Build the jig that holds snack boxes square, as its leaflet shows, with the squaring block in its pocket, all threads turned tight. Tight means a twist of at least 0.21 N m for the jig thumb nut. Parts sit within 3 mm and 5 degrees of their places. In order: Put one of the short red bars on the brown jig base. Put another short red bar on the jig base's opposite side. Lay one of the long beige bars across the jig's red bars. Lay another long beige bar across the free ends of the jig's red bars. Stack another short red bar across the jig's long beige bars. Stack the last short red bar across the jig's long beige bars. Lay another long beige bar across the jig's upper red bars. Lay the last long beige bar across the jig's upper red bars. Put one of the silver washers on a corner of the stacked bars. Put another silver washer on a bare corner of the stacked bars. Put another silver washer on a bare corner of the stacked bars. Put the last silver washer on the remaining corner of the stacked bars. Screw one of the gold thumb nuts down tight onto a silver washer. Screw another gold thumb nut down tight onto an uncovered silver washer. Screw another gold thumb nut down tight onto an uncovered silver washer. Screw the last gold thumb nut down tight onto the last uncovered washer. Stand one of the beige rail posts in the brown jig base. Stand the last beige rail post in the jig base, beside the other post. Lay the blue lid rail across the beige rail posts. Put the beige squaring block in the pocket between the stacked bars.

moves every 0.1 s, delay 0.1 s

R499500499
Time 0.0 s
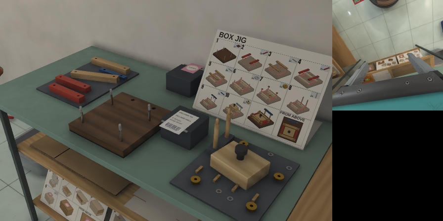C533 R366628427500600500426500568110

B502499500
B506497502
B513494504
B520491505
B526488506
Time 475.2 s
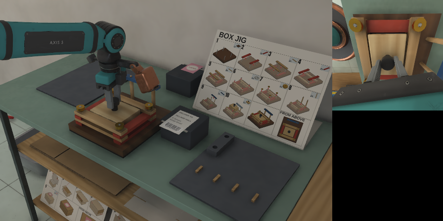C533 R455660505500600501540499591035

hold
hold
hold
R500499499500500500513
hold
hold
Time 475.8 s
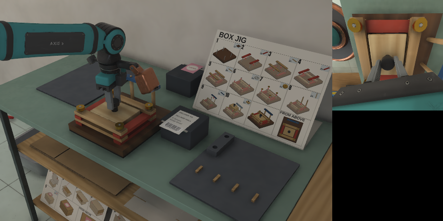C533 R455660505500600501540499591038

hold
R499498499
R499494499
R499488499500500500504
R499476500
R499465500500500500506
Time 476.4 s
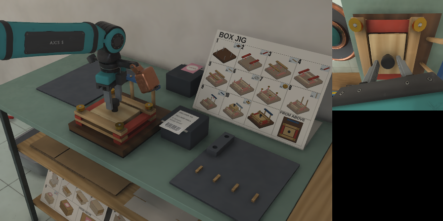C533 R455659505500600501540499591051

R499454500
R499448499500500500504
R499446499
R499449499
R500457499
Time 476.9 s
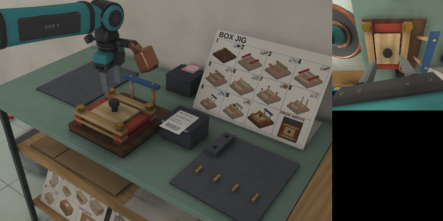C533 R455638505500600501541499591061

R500465499
R499475499
R499483500500500500503
R499491499
hold
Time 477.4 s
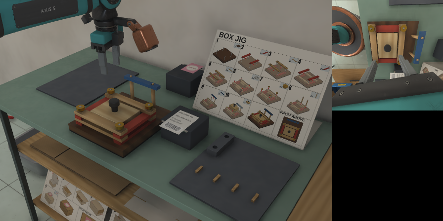C533 R455626505500600501541499591064

hold
hold
hold
R499499500
hold
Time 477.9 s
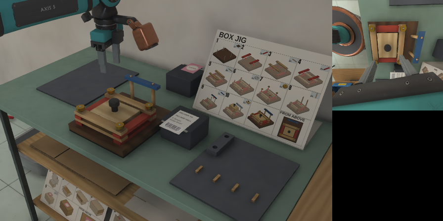C533 R455625505500600501541499591064

hold
hold
hold
hold
hold
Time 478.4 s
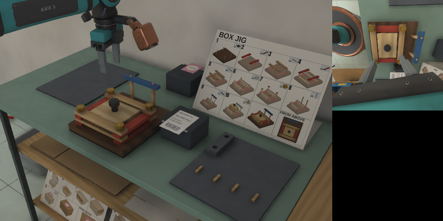C533 R455625505500600501541499591064

done
